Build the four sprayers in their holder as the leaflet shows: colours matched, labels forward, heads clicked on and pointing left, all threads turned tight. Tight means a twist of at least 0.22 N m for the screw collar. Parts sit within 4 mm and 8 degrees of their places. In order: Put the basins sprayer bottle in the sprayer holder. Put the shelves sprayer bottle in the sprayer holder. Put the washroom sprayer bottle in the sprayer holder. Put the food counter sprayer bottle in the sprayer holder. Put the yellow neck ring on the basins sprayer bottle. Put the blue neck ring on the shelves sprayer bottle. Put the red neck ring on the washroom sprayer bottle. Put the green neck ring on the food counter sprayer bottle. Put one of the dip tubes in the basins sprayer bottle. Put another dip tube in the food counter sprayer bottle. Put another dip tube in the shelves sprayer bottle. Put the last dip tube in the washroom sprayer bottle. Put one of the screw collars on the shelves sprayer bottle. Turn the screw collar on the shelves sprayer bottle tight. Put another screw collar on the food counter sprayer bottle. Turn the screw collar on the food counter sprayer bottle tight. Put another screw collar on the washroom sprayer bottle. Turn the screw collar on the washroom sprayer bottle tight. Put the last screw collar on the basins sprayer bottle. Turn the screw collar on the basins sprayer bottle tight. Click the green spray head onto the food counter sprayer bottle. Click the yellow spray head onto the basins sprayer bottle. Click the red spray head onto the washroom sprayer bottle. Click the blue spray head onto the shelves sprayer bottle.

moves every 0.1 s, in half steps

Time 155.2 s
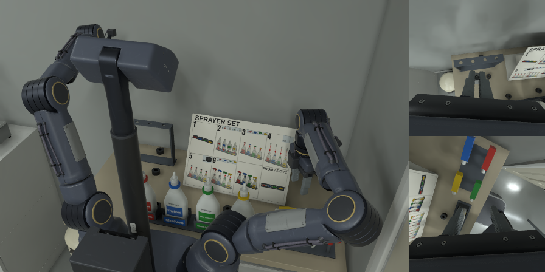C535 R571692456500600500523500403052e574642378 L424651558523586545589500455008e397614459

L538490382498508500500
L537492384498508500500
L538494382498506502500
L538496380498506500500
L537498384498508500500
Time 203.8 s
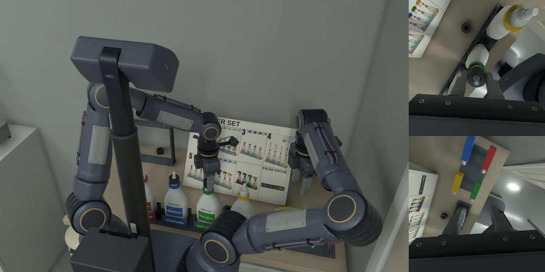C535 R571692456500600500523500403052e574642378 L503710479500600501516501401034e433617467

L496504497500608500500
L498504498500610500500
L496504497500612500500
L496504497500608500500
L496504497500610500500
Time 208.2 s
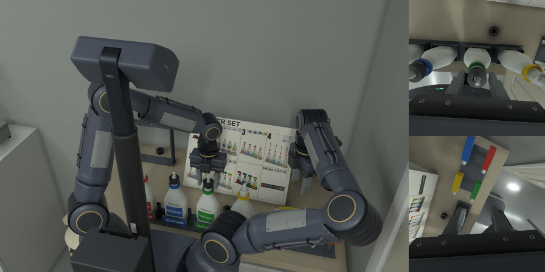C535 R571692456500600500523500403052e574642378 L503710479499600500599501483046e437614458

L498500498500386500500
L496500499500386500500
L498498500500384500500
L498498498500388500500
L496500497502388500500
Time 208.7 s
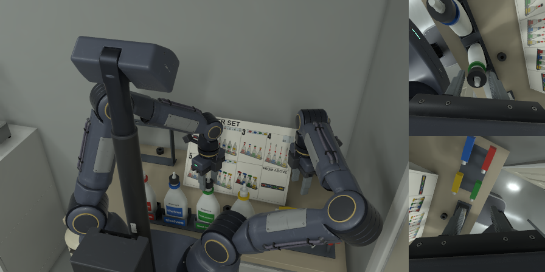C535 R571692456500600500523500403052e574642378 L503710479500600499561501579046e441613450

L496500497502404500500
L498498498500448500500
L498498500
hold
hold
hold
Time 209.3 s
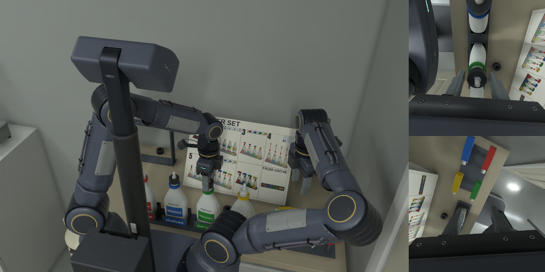C535 R571692456500600500523500403052e574642378 L503711479499600499531501595046e443613446

hold
L496500497
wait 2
L496498499500500498460
L496498499500500498460
L496498499500500500460
L498500498500500500460
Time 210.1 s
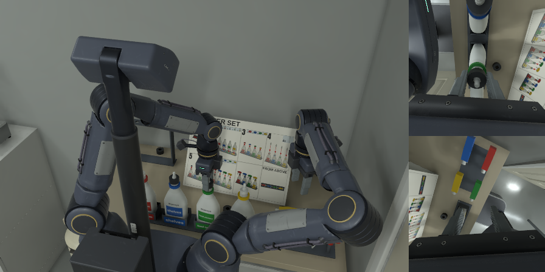C535 R571692456500600500523500403052e574642378 L502710479500600499531501595034e443613446

hold
hold
L498500498500504500500
L498500500500538500500
L498500500500584500500
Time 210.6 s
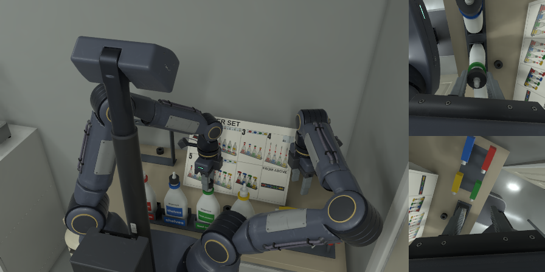C535 R571692456500600500523500403052e574642378 L502710479500600500550500587034e443613447

L496500499500610500500
L496500497500614500500
L496500497498614500500
L498500498498612500500
L498500498498614500500
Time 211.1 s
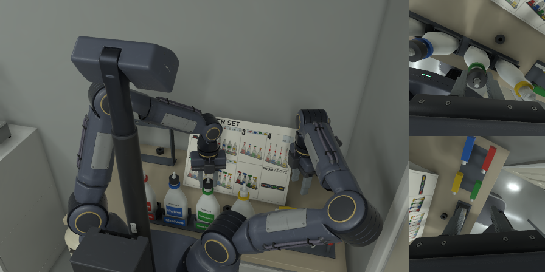C535 R571692456500600500523500403052e574642378 L502711479499600501600501497034e438614455

L496500497498614500500
L496500497498614500500
L496500497498614500500
L498500498498614500500
L498500498498612500500
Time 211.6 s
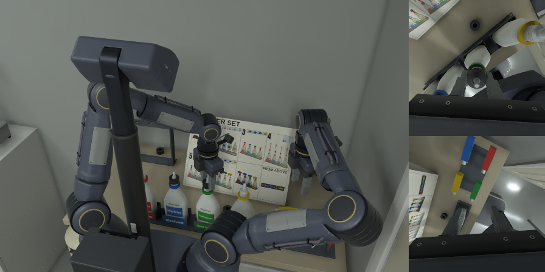C535 R571692456500600500523500403052e574642378 L502711479500600501545501411034e435616464

L496500497498614500500
L496500497498616500500
L496500497498614500500
L496500497498614502500
L497500495498616502500
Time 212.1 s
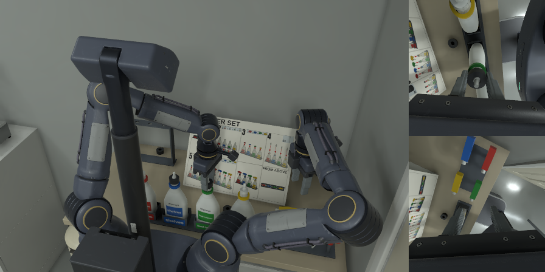C535 R571692456500600500523500403052e574642378 L502711479500600501441501419034e431619472

L499500496498612500500
L496500497498612500500
L496500497498612502500
L496500497498614502500
L496500497498616502500
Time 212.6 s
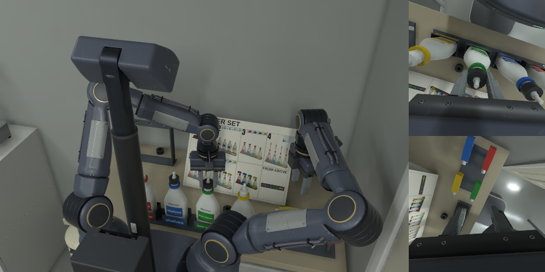C535 R571692456500600500523500403052e574642378 L503711479501600500401501514034e429624481

L496500497498612500500
L496500497500612500500
L498500498500612500500
L498500498500612500500
L498500500500578500500
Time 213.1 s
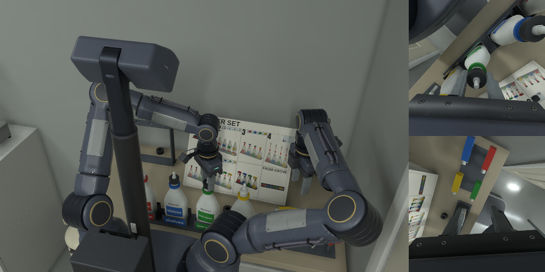C535 R571692456500600500523500403052e574642378 L502711479500600500461500592034e428631490

L498500500500530500500
hold
hold
L498500498500500500512
hold
hold
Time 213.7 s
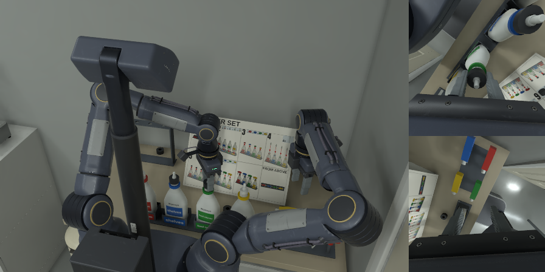C535 R571692456500600500523500403052e574642378 L503711479500600500467500594034e428632491

hold
hold
hold
L496498499500482500500
L496498499500438500500
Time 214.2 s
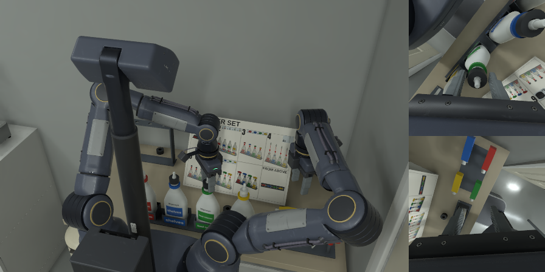C535 R571692456500600500523500403052e574642378 L502711479500600500456500590046e428631490

L498498498500402500500
L498498498500390500500
L498498498500388500500
L496498499502386500500
L496500499502386500500
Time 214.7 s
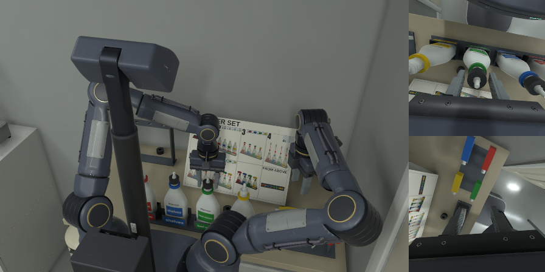C535 R571692456500600500523500403052e574642378 L502711479500600500400500507046e429624482

L498498498500390500500
L498498498500386500500
L498498500500388500500
L496500499500386500500
L496498499502390500500
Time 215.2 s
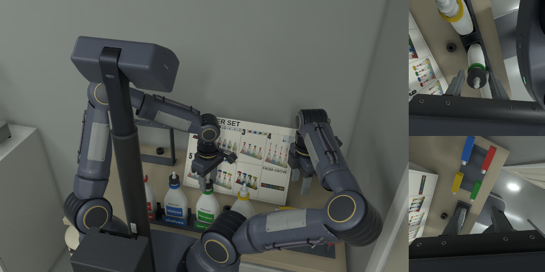C535 R571692456500600500523500403052e574642378 L502711479500600500447500415046e431619473

L496498497502388500500
L498500498500388500500
L498500498500386500500
L498498500500388500500
L496498499500388500500
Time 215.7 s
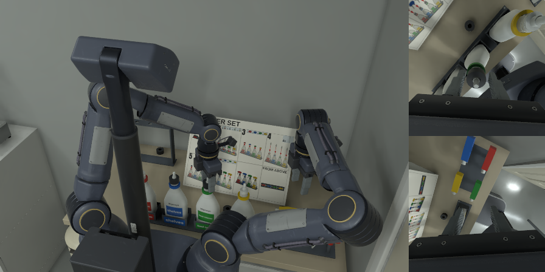C535 R571692456500600500523500403052e574642378 L502711479500600500548500412046e435616465

L496498497500388500500
L498498498500386500500
L498498498500390500500
L498500498500390500500
L496500499502388500500
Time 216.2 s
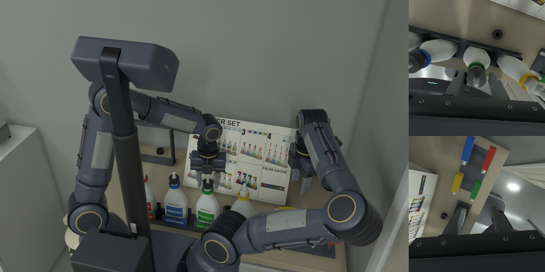C535 R571692456500600500523500403052e574642378 L503711479500600500600500500046e438614457

L496498499502388500500
L498498498500388500500
L498500498500406500500
L498500498500448500500
hold
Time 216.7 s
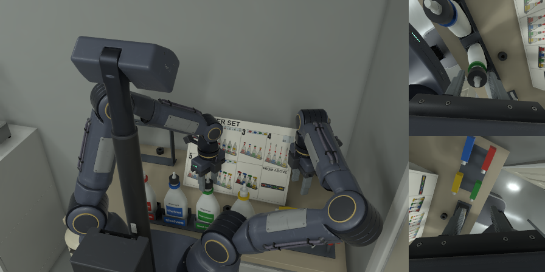C535 R571692456500600500523500403052e574642378 L503711479499600499572501570046e441613450

L496498499
hold
L498498500500502500460
L498500500500500500460
L498500498500500500460
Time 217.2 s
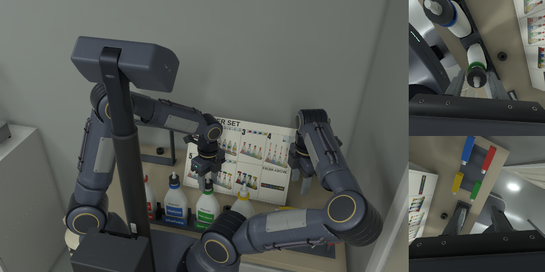C535 R571692456500600500523500403052e574642378 L502711479499600499572501570046e441613450

hold
hold
L496498499500500498465
hold
hold
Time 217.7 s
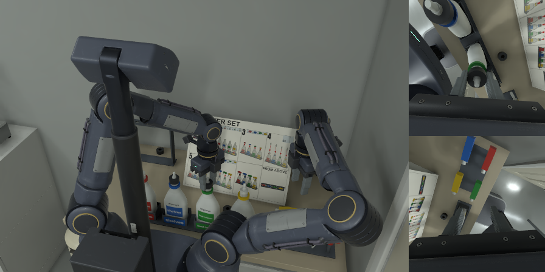C535 R571692456500600500523500403052e574642378 L502711479500600499572500569034e441613450

L498498498502518500500
L498500498502562500500
L498500500500598500500
L498498500498612500500
L498498500500614500500
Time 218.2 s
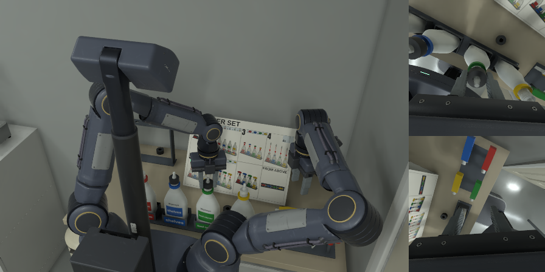C535 R571692456500600500523500403052e574642378 L502711479499600500600501502034e439614455

L498500498500614498500
L496500497498612498500
L496498499498612500500
L498498498500614500500
L498500498500614500500
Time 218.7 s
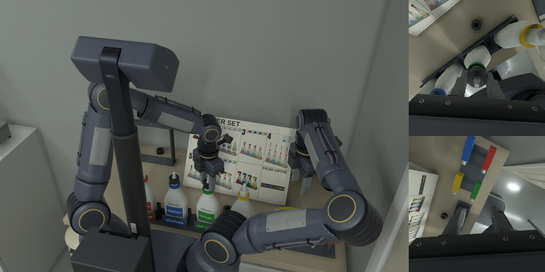C535 R571692456500600500523500403052e574642378 L502711479500600501549501413034e435616463

L498500498498614500500
L496500497498612500500
L496500497498614500500
L496500497498616500500
L498500498498616500500
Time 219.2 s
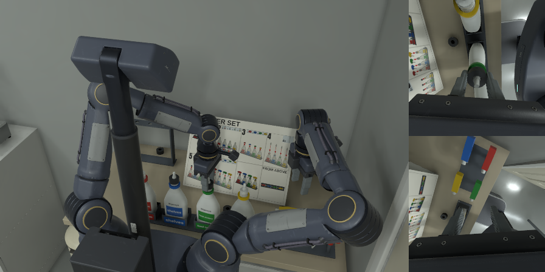C535 R571692456500600500523500403052e574642378 L502712479500600501446501416034e432619472

L498498498498612500500
L496498497500612500500
L496500497500614500500
L496500497500614500500
L498500498500614500500
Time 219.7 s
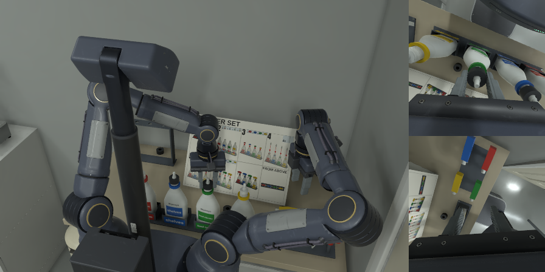C535 R571692456500600500523500403052e574642378 L502712479501600500400501508034e429624481

L498500498500612500500
L498500498500612500500
L498500498498612500500
L496500499498614500500
L496498497498594500500
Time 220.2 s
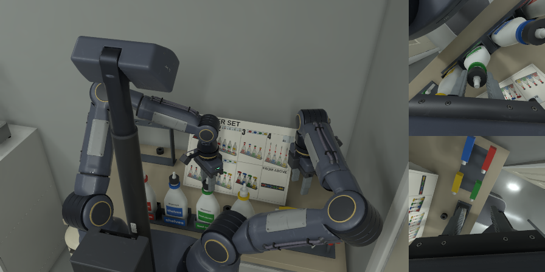C535 R571692456500600500523500403052e574642378 L502712479500600500458500591034e428630489

L496498497500552500500
hold
hold
hold
L498500498498500500512
hold
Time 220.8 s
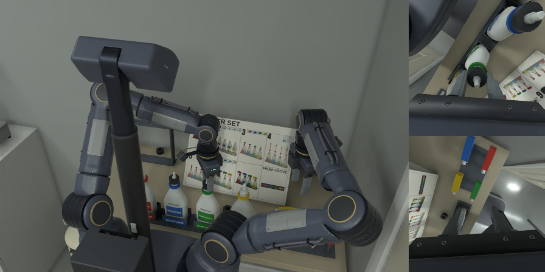C535 R571692456500600500523500403052e574642378 L502712479500600500471500596034e428632491

hold
hold
hold
hold
L496498499500484500500
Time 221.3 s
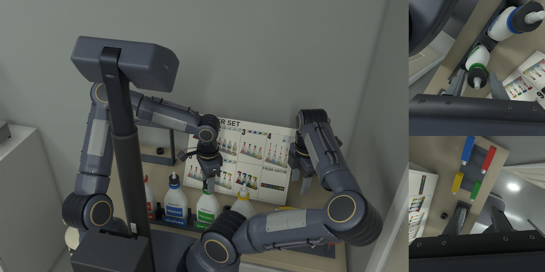C535 R571692456500600500523500403052e574642378 L502712479500600499469501595046e428632491

L496498499500442500500
L498498498500406500500
L498498498500392500500
L498498500502390500500
L498500500502390500500
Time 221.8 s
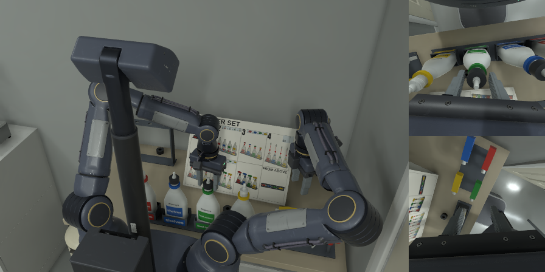C535 R571692456500600500523500403052e574642378 L503712479500600500407500536046e429626484

L496500497500392500500
L496498497500392500500
L498498500500394500500
L498498500500392500500
L496498499500394500500
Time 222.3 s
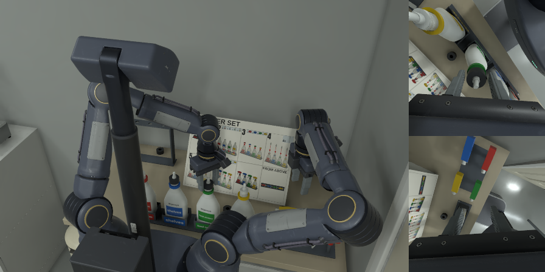C535 R571692456500600500523500403052e574642378 L502712479500600500422500438046e431621476

L498498498500392500500
L498498498500394500500
L498498500500392500500
L496500499500392500500
L496500497500392500500
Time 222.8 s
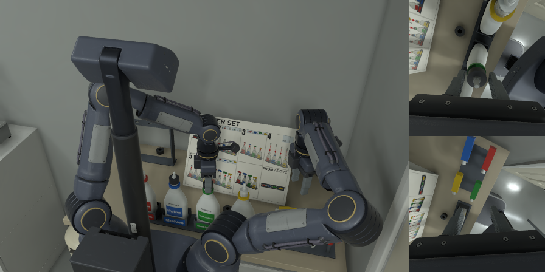C535 R571692456500600500523500403052e574642378 L502712479500600500512500401046e433617468

L496498497500392502500
L498498498500394502500
L498500500502392500500
L498500500502394500500
L496498497500392500500
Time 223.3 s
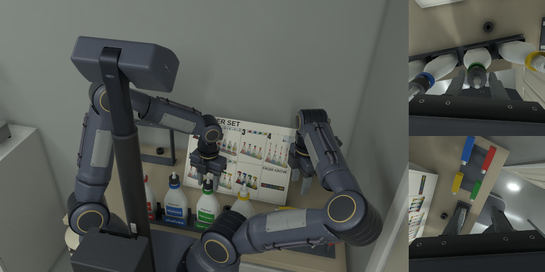C535 R571692456500600500523500403052e574642378 L503712479499600500591501458046e437615460

L496498497500392500500
L496498497500392500500
L498498498500392500500
L498500500500408500500
L498500500502450500500
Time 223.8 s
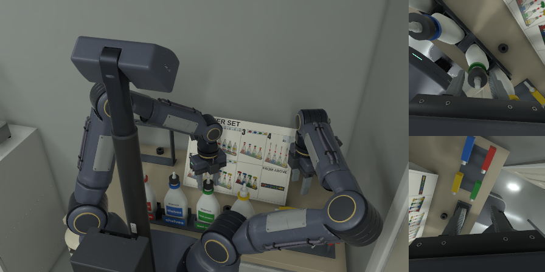C535 R571692456500600500523500403052e574642378 L502712479499600499588501547046e440614452

hold
hold
L496498497500502498460
L496498497500500498460
L498498500500500500460
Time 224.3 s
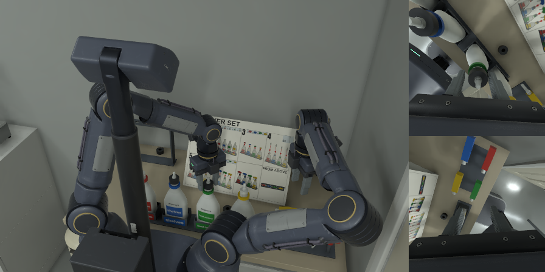C535 R571692456500600500523500403052e574642378 L502712479500600500587500549046e440613452

L498500500
hold
L496500497500500500463
L496498497500504500500
L498500498500536500500
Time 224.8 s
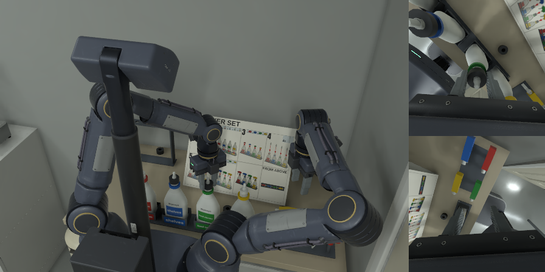C535 R571692456500600500523500403052e574642378 L502712479500600500590500545035e440614452

L498500498500578500500
L496500499498602500500
L496500499498606500500
L498500498498610500500
L498500498500610500500
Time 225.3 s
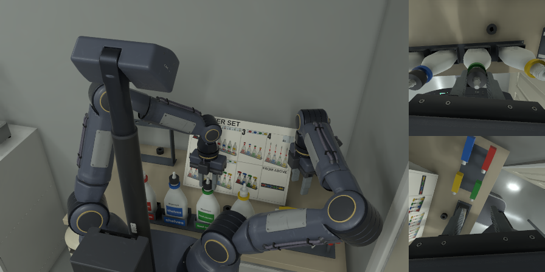C535 R571692456500600500523500403052e574642378 L502712479499600500588501452035e437615459

L498500498500608500500
L496500497498606500500
L496500497498608500500
L498500498498610500500
L498500498498608500500
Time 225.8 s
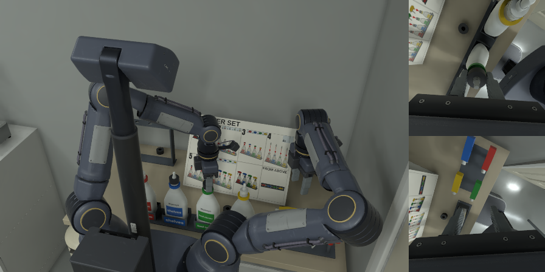C535 R571692456500600500523500403052e574642378 L502712479499600501504501400035e434617467

L498500498498608500500
L496500497498606500500
L496500497498606500500
L496500497498606500500
L496500497498608500500
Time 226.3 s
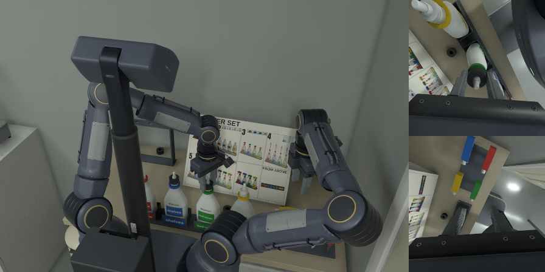C535 R571692456500600500523500403052e574642378 L502712479500600501417501444035e431620475

L496500497498606500500
L498500498498608502500
L498500498498606502500
L498500498498604500500
L496500497500590500500
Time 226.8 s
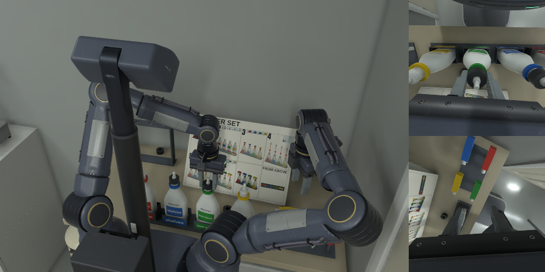C535 R571692456500600500523500403052e574642378 L502712479500600500408500540035e429626484

L496500497500570500500
L498498498500548500500
L498498498500534500500
L498500498500528500500
L496500497498526500500
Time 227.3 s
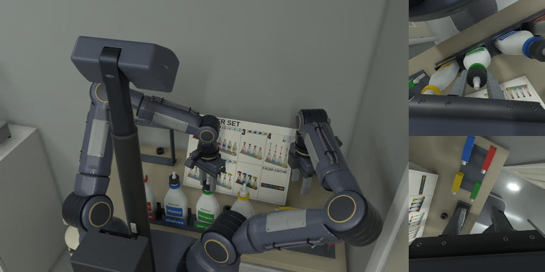C535 R571692456500600500523500403052e574642378 L503712479500600500431500572035e429629487

L496500499498524500500
L498498498500526500500
L498498498500526500500
L498498498500526498500
L496498497500522498500
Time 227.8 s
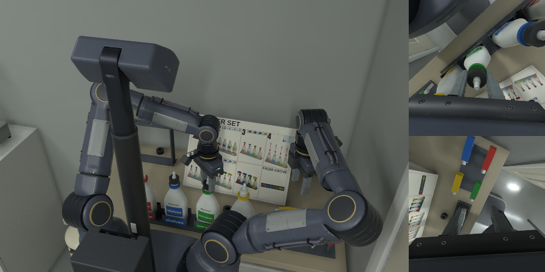C535 R571692456500600500523500403052e574642378 L502712479500600500449500586035e428630489

L496500497500516500500
L498500498500510500500
L498500498498510500500
L498500498498510500500
L498498498500500500500
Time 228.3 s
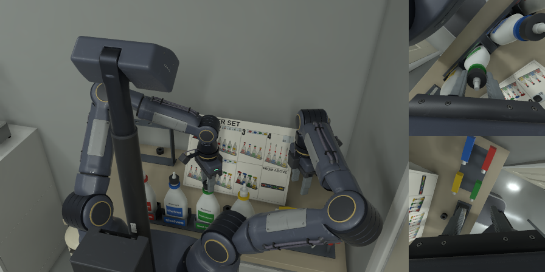C535 R571692456500600500523500403052e574642378 L502712479500600500456500590034e428631490

hold
hold
L496500499
hold
hold
L498498500500486500500
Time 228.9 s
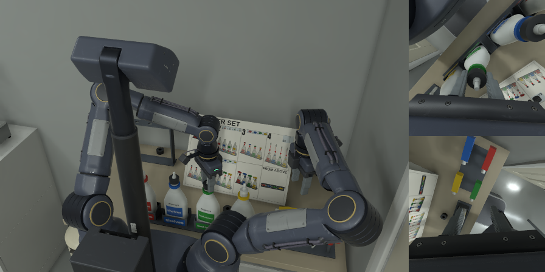C535 R571692456500600500523500403052e574642378 L502712479500600500455500590034e428631490

L498498500500476500500
L498498498500482500500
hold
hold
L496498499500500500518
hold
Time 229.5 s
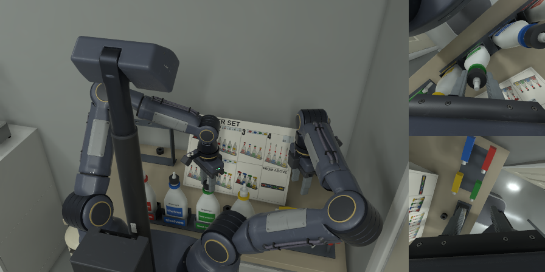C535 R571692456500600500523500403052e574642378 L502712479500600500445500583034e428630489

hold
hold
L498500498
hold
L498496498
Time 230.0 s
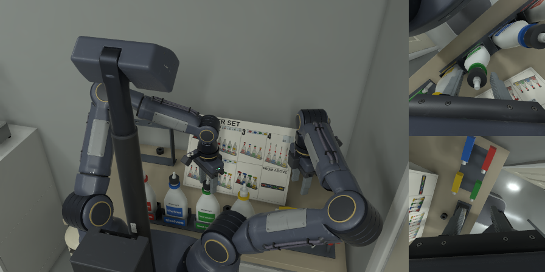C535 R571692456500600500523500403052e574642378 L502712479500600500445500583052e428630489

L496482497
L496464499
L496446501502498500500
L495438503500494500500
L488448512497482504500
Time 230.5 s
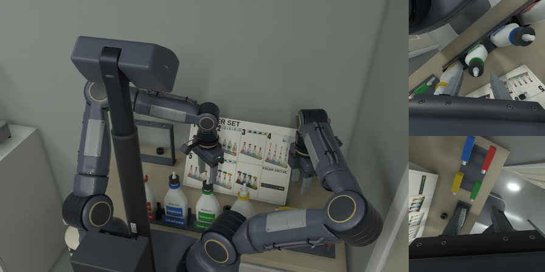C535 R571692456500600500523500403052e574642378 L502700480500600500442500581052e426627486

L480466527495466507500
L474482539493454507500
L469492544491444507500
L467500544489442508500
L467506548489442508500
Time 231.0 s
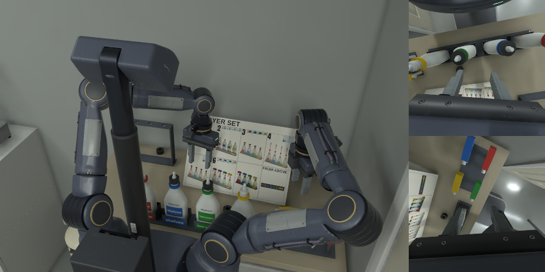C535 R571692456500600500523500403052e574642378 L495697491495599489410500545052e421626486

L467512548489444506500
L467516546489442504500
L467520548488440502500
L469524548488442500500
L469526548488444498500
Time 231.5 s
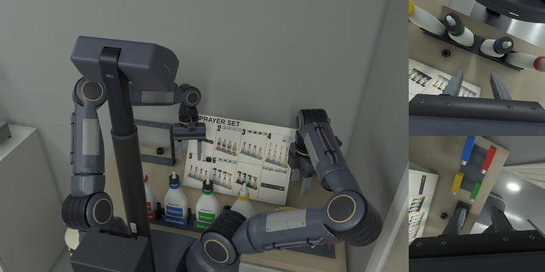C535 R571692456500600500523500403052e574642378 L486703505502597476400500491052e415628489

L469528548488444498500
L468532550488442496500
L468536552489440494500
L466536552489442494500
L468536552489442492500
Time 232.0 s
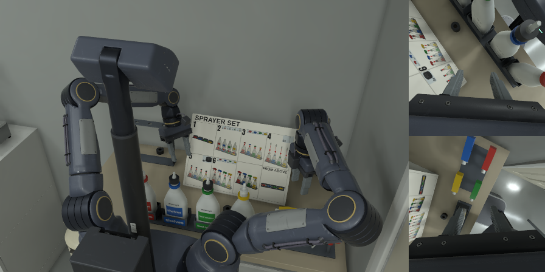C535 R571692456500600500523500403052e574642378 L478713519521593471421499439052e407632491

L470536552491442491500
L468536554491442491500
L468536554494444489500
L470536554496444489500
L469534556496442489500
